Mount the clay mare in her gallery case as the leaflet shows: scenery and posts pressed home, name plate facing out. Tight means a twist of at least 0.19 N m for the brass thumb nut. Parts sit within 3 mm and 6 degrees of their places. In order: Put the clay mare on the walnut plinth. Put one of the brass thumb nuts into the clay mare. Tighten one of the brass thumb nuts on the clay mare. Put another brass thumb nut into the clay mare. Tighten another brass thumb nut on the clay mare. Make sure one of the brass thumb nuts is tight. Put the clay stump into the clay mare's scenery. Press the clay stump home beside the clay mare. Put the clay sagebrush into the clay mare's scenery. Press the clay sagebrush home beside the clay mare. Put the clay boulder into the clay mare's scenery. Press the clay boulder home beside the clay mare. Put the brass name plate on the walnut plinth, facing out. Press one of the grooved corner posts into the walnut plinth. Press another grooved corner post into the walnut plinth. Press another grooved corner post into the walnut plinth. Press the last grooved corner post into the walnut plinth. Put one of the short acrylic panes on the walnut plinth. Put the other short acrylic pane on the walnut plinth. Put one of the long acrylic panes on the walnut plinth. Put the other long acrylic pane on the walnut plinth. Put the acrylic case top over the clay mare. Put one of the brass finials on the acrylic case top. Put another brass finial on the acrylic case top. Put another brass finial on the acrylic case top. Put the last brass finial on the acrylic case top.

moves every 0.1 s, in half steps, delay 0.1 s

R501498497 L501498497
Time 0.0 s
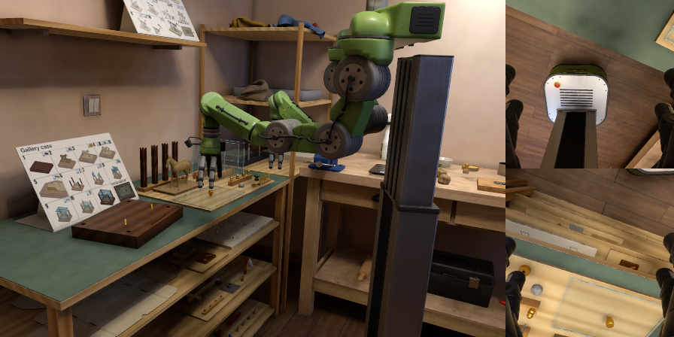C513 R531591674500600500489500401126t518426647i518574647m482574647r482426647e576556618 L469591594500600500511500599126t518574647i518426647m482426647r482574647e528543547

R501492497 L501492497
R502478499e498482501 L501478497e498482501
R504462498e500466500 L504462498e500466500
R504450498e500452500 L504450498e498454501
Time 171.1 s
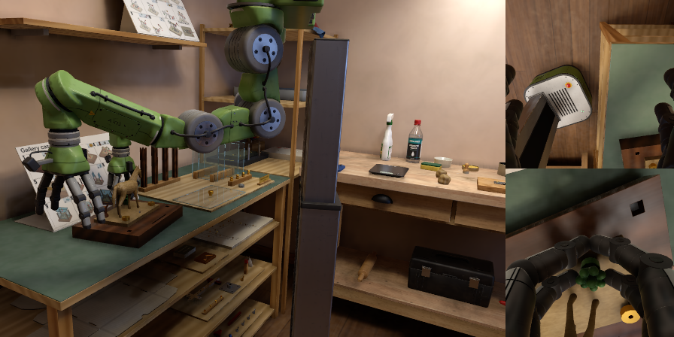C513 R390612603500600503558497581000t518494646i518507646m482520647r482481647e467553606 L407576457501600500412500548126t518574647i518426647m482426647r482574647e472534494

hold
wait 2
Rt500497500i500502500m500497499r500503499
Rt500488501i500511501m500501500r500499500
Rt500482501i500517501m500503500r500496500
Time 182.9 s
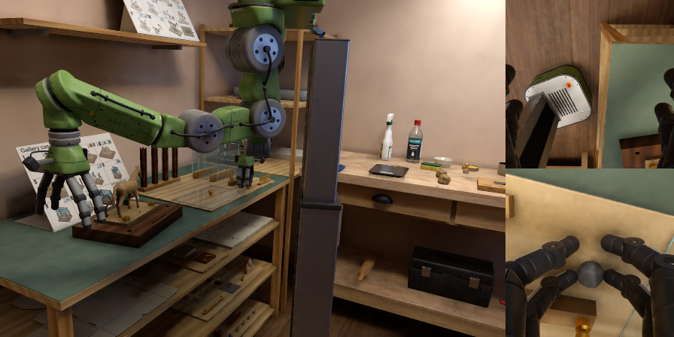C513 R498627710499600500476500403015t518485647i518516646m482521647r482480647e509565634 L407576457500600500412500548126t518574647i518426647m482426647r482574647e472534494

Rt500505500i500495500
Rt500505500i500495500
Rt500505500i500495500m500501500r500499500
Rt500505500i500495500
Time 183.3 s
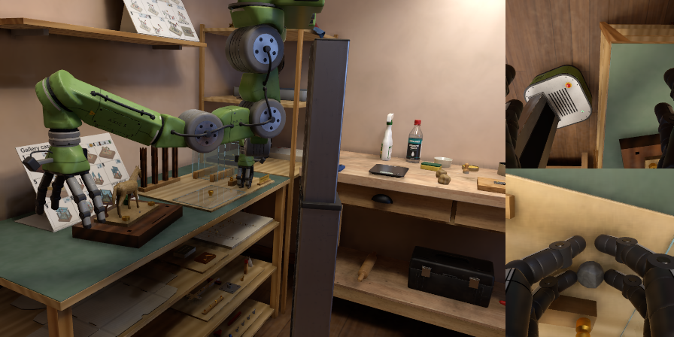C513 R498627710500600501476500403006t518490647i518512647m482521646r482479646e509565634 L407576457501600500412500548126t518574647i518426647m482426647r482574647e472534494

Rt500505500i500495500
Ri500495500
Rt500502499i500498499m500497500r500503500
Rt500506497i500492496m500491498r500509498
R502502499t500507497i500491496m500490498r500510498
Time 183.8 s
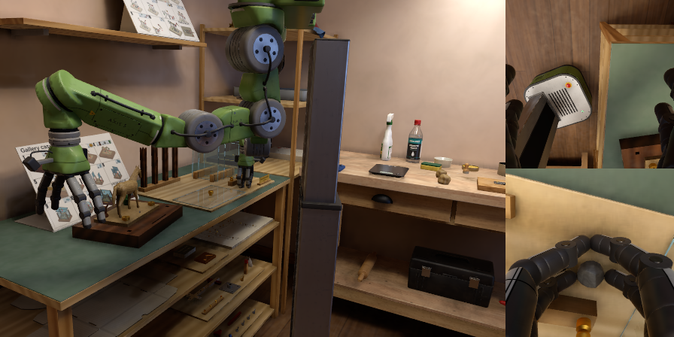C513 R498626710500600501476501403000t518494647i518508647m482522646r482479646e509565634 L407576457501600500412500548126t518574647i518426647m482426647r482574647e472534494

hold
hold
hold
R502494499
R502488499
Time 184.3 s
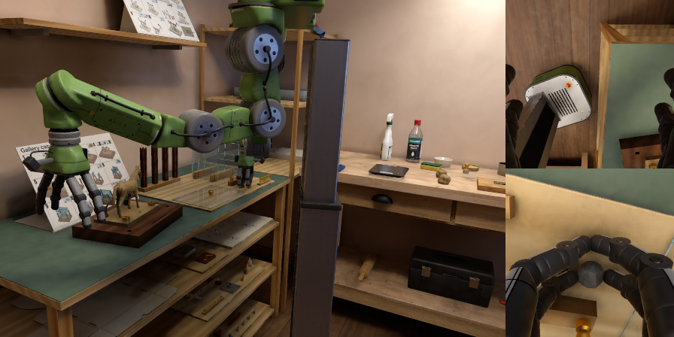C513 R498627710499600500476500403000t518495646i518507646m482520646r482481646e509565634 L407576457500600500412500548126t518574647i518426647m482426647r482574647e472534494

R502482499
R502482499
hold
hold
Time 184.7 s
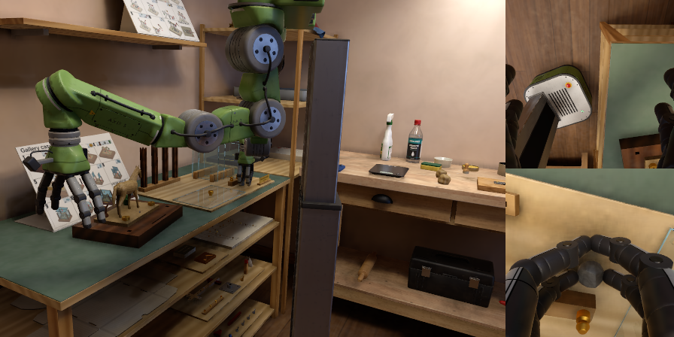C513 R498623710499600500476500403000t518495646i518507646m482520647r482481647e509565634 L407576457501600500412500548126t518574647i518426647m482426647r482574647e472534494

hold
R499488498
R496480491t500503499i500495498m500496499r500504499
R479478477
R462484456t500502498i500496498
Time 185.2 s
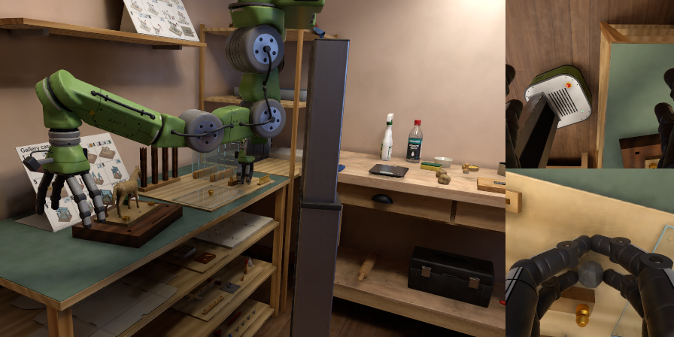C513 R498621710499600501476500403000t518495647i518507646m482520647r482481647e509565633 L407576458501600500412500548126t518574647i518426647m482426647r482574647e472534494

R444484436r500504498
R433482424
R426480419498498501500
R425480417
